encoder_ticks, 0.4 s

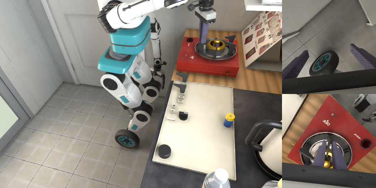R joints 115 9 -110 90 -66 74 42, 445 8 945, 3 2 -100, -52 86 0, 17. L joints 6 19 -92 21 108 -7 46, 100 318 288, -2 -6 -100, 88 -48 1, 128. Torso joints 319. Base. Camera 463 -1016 1512, -27 67 -69, 95 30 -8
3356,2150,798,3068,1296,2895,2531,17,2114,2263,996,2282,3274,1973,2576,128,319,0,0,2048

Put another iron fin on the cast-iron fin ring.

3398,2223,798,3153,1293,2890,2593,17,2117,2265,985,2286,3270,1975,2590,128,319,0,0,2048
